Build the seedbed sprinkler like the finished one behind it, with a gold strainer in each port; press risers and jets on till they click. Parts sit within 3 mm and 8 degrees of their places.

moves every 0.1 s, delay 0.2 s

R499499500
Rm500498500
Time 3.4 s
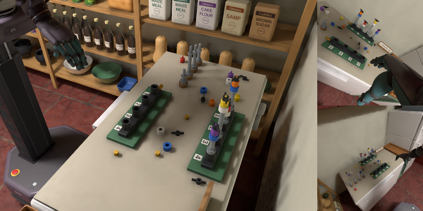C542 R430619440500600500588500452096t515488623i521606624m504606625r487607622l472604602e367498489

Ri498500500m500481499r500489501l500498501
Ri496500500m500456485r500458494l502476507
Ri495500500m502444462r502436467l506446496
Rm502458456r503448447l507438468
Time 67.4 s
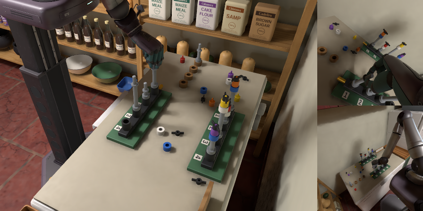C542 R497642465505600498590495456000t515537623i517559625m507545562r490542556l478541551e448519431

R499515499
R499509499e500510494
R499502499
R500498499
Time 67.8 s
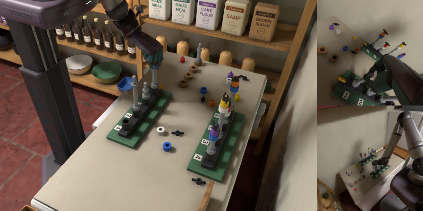C542 R497642465506600497590494456000t514538623i516560625m507545562r490543556l478541551e448520430

R500494499
hold
R499495500
hold
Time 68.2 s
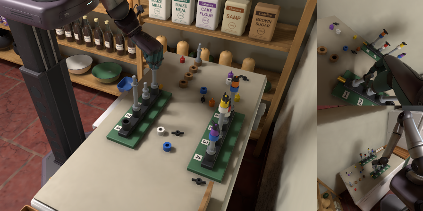C542 R497642465505600498590495456001t515536624i516559625m507545562r490543556l478541551e447519431

Rt501511496i501492497
hold
hold
Rt501505499i501495499
Rt500499500i500499500
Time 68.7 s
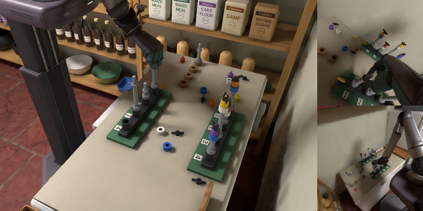C542 R497641465505600498590495456001t515536624i516559625m507545562r490543556l478541551e447518431

Rt500497500i500502500
Rt500496500i499504500
Rt501496500i500505500
Rt501496500i500503500m500500502r500499501l500499501
Rt500497500m500497504r500500503l501498503
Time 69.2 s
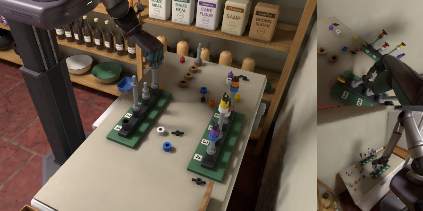C542 R497641465505600498590495456007t515532624i516563626m507545562r490543556l478541551e447518431

Rm500499505r500499504l501498505
R499493500t500498500i499501500m499499508l500499503
R499479500r501497504l500500502
R504466506i499501500r500498504l500500502
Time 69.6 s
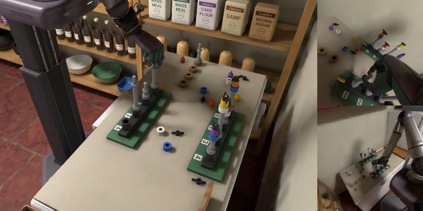C542 R497640465505600498590495456010t515529624i515564625m506543569r490542560l478539555e447517431

R512459518m500500502
R522463532m500500502r500500502e506466538
R533473543m500500502r500500502l501500502e521481537
R539484550e533495534
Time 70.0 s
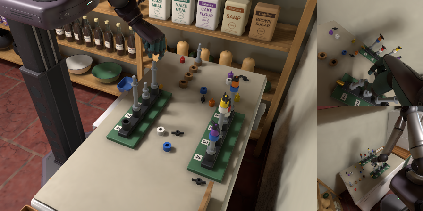C542 R500629469505600498590495456011t515528624i515565626m506543572r490540564l478539557e445505440

R541492553m500501501e540505532
R541498555501500501500l500500501e543512531
R541501555l500500501e543517530
R541504555e543521530
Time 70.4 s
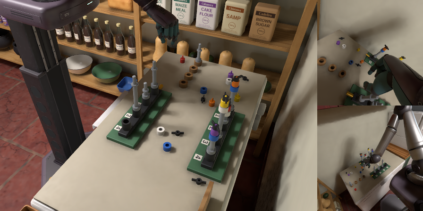C542 R514625485504600498590495456011t515528624i515565626m506543574r490540566l479539559e456505451

R541507554e542525531
R541510553e541528532
R540513553500500500500e540531533
R540516552e538534534
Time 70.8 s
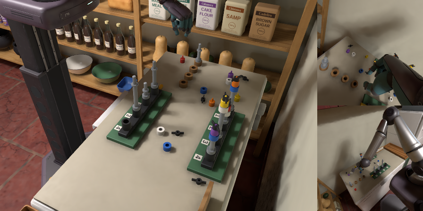C542 R530628505504600498590496456011t515528624i515565626m506544574r490540566l479539559e470512461

R538521551
R536528548500500500500
R533535544
R526541535501500500500
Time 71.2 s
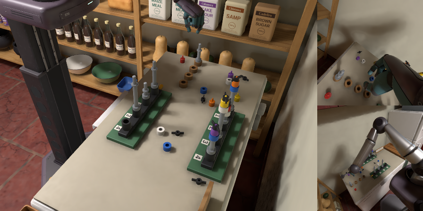C542 R541634520503600498590497456011t515528624i515565626m506544574r490540566l479539559e482524473

R517543523
R508536511
R502522503
hold
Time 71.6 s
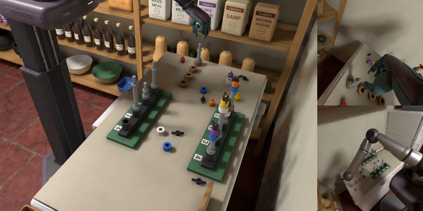C542 R549647530502600499590497456011t515528624i515565626m506544574r490540566l479539559e489537482

hold
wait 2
R499499500
R499500500
R498505500
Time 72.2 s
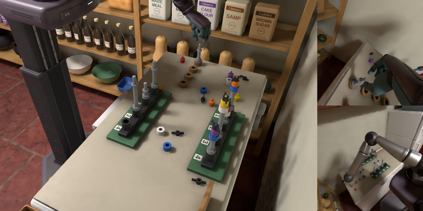C542 R549650530503600499590497456011t515528624i515565626m506544574r490540566l479539559e490539482

R498510499
R498516499
R499518499
R499518499e504517502
R499515500t500504500i501494500
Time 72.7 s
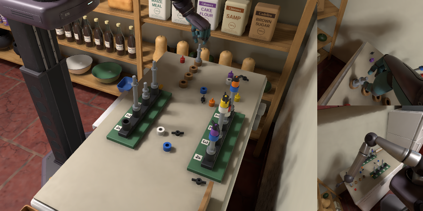C542 R549654530503600499590497456011t515528624i515565626m506544574r490540566l479539559e491542483

R498510500
R498506500t500504500i501494500
Rt500504500i501494500
Rt500504500i500495500
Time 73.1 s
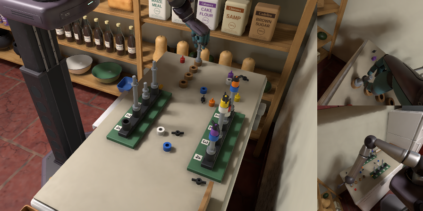C542 R549659530503600499590497456005t515532624i516560626m506544574r490540566l479539559e492546484

Rt500504500i500494500
Rt500503499i500496498
R498494499t501507498i502492497m500500498r500501498l500500498
R498487499t501510496i502490495m500500497r500500497l501500497
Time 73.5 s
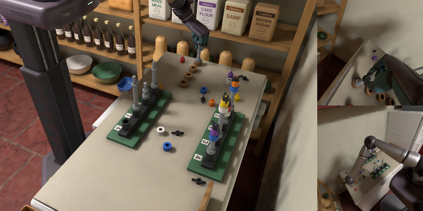C542 R549659530503600499590497456002t515533625i516557627m506544574r490540566l479539559e492546484

R499476499t501510497m500500497
R499466499t501511497i501489497m500500497r500500497l501501497
R497455497m500500497r500500497
R494445492500501500500m500500497l500500498
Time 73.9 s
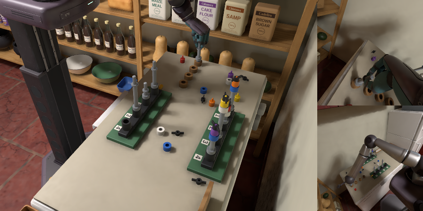C542 R549655530503600499590497456001t515534624i516556625m506544571r490540563l479539557e491542483

R487440482t501510497i502489496m500500497r500500497l500500498e480455477
R479441471500502501500
R473446460m500500497r500501497l500501498
R468452453499502500500
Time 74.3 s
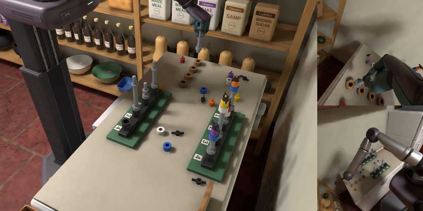C542 R546635525503600499589497455001t515534624i516556626m506544567r490540559l479540554e485527476

R465459449499502500500
R463464447500502500500m500501497r500501499l500501499
R462469444500502501500e450461467
R461472442500502501500e447463469
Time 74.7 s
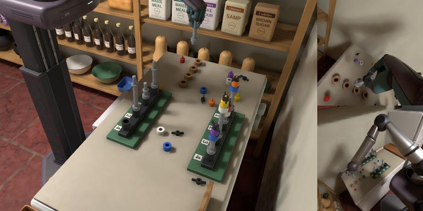C542 R537622512503600499588497453001t515534624i516556626m506544565r490541557l478541552e472511465

R460476441500502500500r499501499l500500499e444466473
R459478441500502500500e442466479
R459481441500502500500e440468485
R459482440e439469491
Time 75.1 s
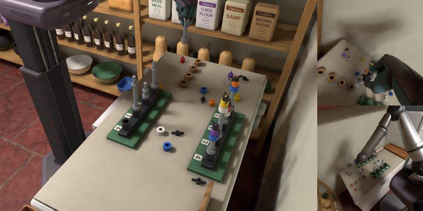C542 R523613490503600499587497451001t515534624i516556626m506545563r490542556l478542551e453499456

R459484439500502500500e439472496
R458486439500502500500e440474502
R458488439500503501500e443477507
R458489439e447480511
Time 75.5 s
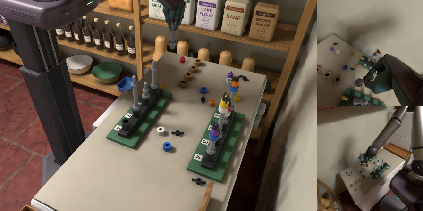C542 R512608473503600499586497450001t515534624i516555626m506545563r490542556l478541551e433489454

R458491439500502500500
R458492439500502500500
R458495439500502500500
R458496439500502500500
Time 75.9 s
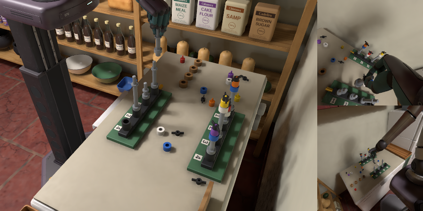C542 R497604451503600499585497447001t515534624i516555626m506545563r490542556l478541551e417484457

R458499439500502500500
R458502439499502500500
R459510441499502500500
R462520446500502500500e464524461
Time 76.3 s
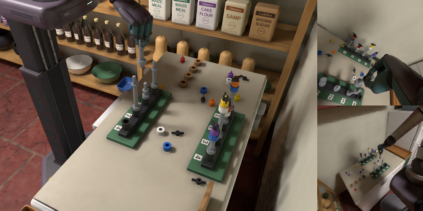C542 R484604431503600499584497445001t515534624i516555626m506545563r490542556l478541551e406483458

R473539462500503500500
R485555480
R495567494499502500500
R500571500499502500500e483584427
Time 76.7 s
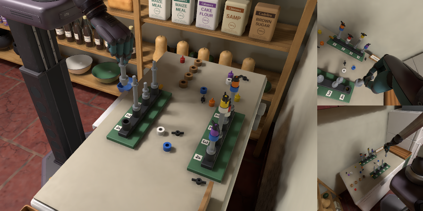C542 R474614416502600499582497443001t515534624i516555626m506545563r490542556l478541551e395494441

R501567502e488582440
R500559502500502500500e492573455
R500539502
hold
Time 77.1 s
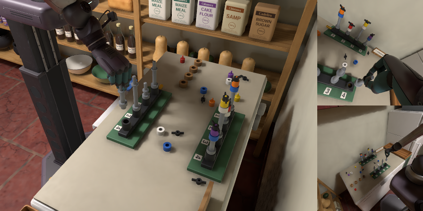C542 R474636416502600499581497442001t515534624i516555626m506545563r490542556l478541551e390520420

R500506502
R499501502
hold
hold
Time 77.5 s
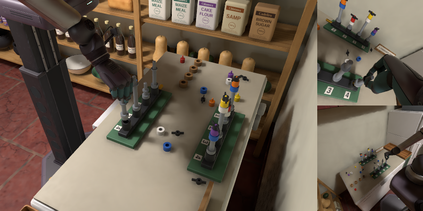C542 R474641416502600499581497441001t515534624i516555626m506545563r490542556l478541551e390526417

R500502502498500499500
R501505502
R501508502498500499500
R500510501
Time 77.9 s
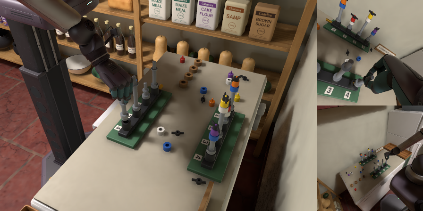C542 R474642416503600497581496441001t515534624i516555626m506545563r490542556l478541551e389528416

R500512502499500500500
R500514502
R500516502
R499516501
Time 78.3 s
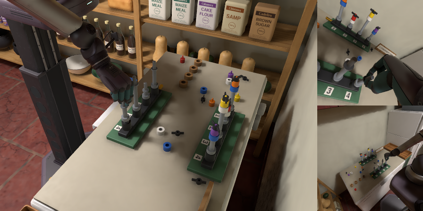C542 R474647416503600496581495441001t515534624i516555626m506545563r490542556l478541551e389533414

R499516501
R498517501e497521495
R498518500e497520495
R498516500t501508498i502491497r500501500
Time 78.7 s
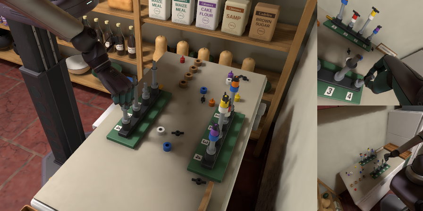C542 R475648417504600495581494442001t515534624i516555626m506545563r490542556l478541551e390536413

R498510500t501507499i501492498m500499501r500501501l501500501
R498504500m500499502r500500502l501500502
R500498499
R499495499t502508498i502489496
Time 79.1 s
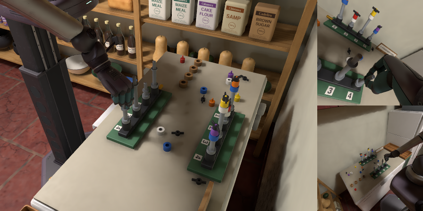C542 R474648417503600496581495441000t514535624i516556626m506544564r490542557l478541552e389536413

R499494499t501509497m500501500r500500499l500500499
R499495500
hold
Rt500511497m500500499r500501499
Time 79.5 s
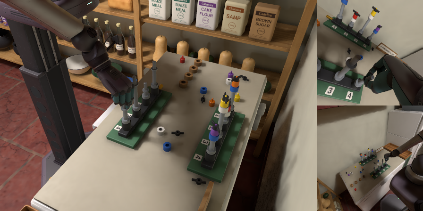C542 R474648417503600496581496441001t515534624i516555626m506545564r490542557l478541552e390534414

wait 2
Rt500506498i500495498
R499498500t500500499i500499500m500500501r500499500
Rt500498500i500502500
Rt500496500i500504500
Rt500494500i499509499m500500502r500499502l500499501
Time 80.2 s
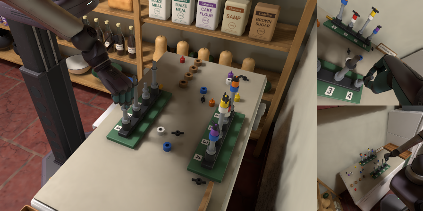C542 R474647416503600496581495441003t515533624i516556626m506545564r490542557l478541551e389534414

Rt500494500m500498504l500499504
Rt500499500i499505500m500499503r500499506l500499503
Rt500502500m500498505r500499505l501498503
R499492502t500494500i500508500r500500503l501499504
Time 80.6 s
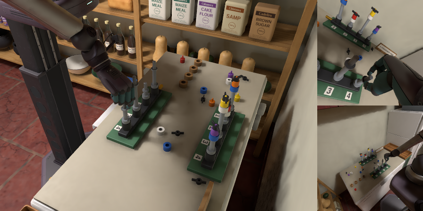C542 R474647416503600496581495441012t515527624i515565625m506544568r490541559l478540554e390534414

R499479501i500508500m500499504r500500502l501499504
R507469497r500500502l500501503e506466513
R521466491m500500502r500500502l500500502e519462513
R537477484m500501502r500500502e535473507
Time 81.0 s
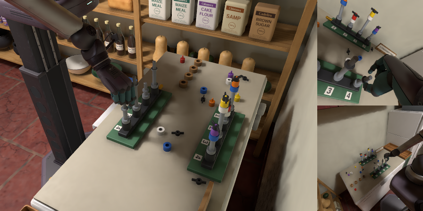C542 R474644416503600496581495441020t515522625i515572625m507542572r490541563l479539558e390528416

R549493478501500500500e548490499
R554512475e552511491
R554526475501500500500e552526487
R550537477e548539485
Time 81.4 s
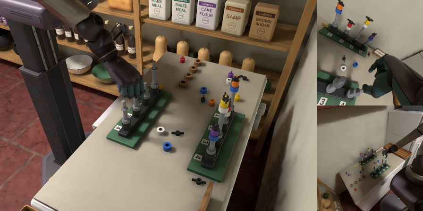C542 R488638410503600497581496441022t515521624i515573626m507543574r490541566l478539560e403523417

R544545480e544546486
R536553484500500500500e535555486
R527559488e528560488
R517560492500500500500e519561490
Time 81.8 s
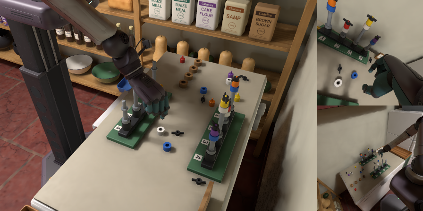C542 R504652402503600498581497441022t515521624i515573626m507543574r490541566l478539560e418536412

R509555496e512556493
R503541499e503544495
R500524500
hold
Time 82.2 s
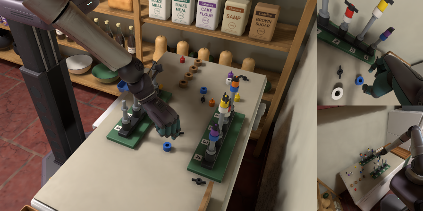C542 R509668400502600499581497441022t515521624i515573626m507543574r490541566l478539560e424554410

R499502500500500500500
hold
hold
R500499501
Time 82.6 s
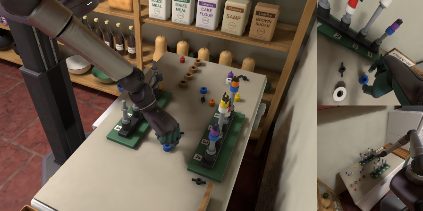C542 R508672400502600498581497441022t515521624i515573626m507543574r490541566l478539560e423557409

R500500501
R500505501
R500511501
R500515501
R500515501t500506500i500495500
